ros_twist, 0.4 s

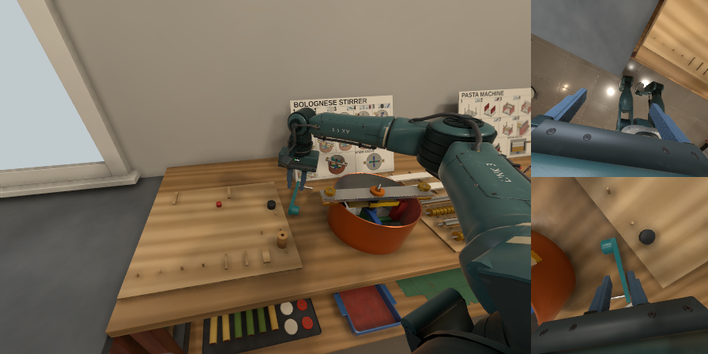R 536 -331 76, -1 0 -100, 66 75 -1, 28. L 291 248 310, 0 0 -100, 0 -100 0, 110. Base. Head -24 36. Camera 109 -35 479, 74 -33 -59, -41 -91 0

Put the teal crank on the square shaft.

right_twist: {linear: {x: 0.003, y: 0.002, z: -0.018}, angular: {x: 0.00, y: 0.00, z: 0.02}}
right_gripper: {position: 0.028}
left_twist: {linear: {x: 0.000, y: 0.000, z: 0.000}, angular: {x: 0.00, y: 0.00, z: 0.00}}
left_gripper: {position: 0.110}
cmd_vel: {linear: {x: 0.000, y: 0.000}, angular: {z: 0.000}}
head: {pan: 0.00, tilt: 0.00}
